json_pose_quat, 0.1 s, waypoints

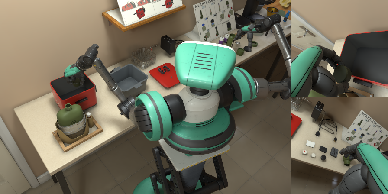R 324 -491 1183, 0 0 -100, 100 0 0, 96, tips 15 -12 123, 21 106 124, 4 106 125, -13 107 122, -28 104 102. L 452 418 1103, 1 -1 -100, -60 -80 0, 33, tips 15 -22 124, 24 -71 125, 6 -70 125, -10 -42 56, -22 -42 51. Base. Camera -542 521 1985, 62 -31 -72, -41 -91 3
{"right": {"position": [0.324, -0.491, 1.183], "rotation": [0.000, -0.707, -0.707, 0.000], "gripper": 0.096, "thumb": [0.015, -0.012, 0.123], "index": [0.021, 0.106, 0.124], "middle": [0.004, 0.106, 0.125], "ring": [-0.013, 0.107, 0.122], "little": [-0.028, 0.104, 0.102]}, "left": {"position": [0.452, 0.418, 1.103], "rotation": [0.002, 0.949, -0.315, 0.004], "gripper": 0.033, "thumb": [0.015, -0.022, 0.124], "index": [0.024, -0.071, 0.125], "middle": [0.006, -0.070, 0.125], "ring": [-0.010, -0.042, 0.056], "little": [-0.022, -0.042, 0.051]}, "base": [0.000, 0.000, 0.000]}

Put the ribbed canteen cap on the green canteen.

{"right": {"position": [0.323, -0.491, 1.183]}, "left": {"position": [0.405, 0.446, 1.117], "rotation": [-0.003, 0.981, -0.193, -0.005], "gripper": 0.018, "thumb": [0.017, -0.044, 0.118], "index": [0.023, -0.059, 0.122], "middle": [0.005, -0.059, 0.121], "ring": [-0.010, -0.041, 0.057], "little": [-0.021, -0.040, 0.052]}}
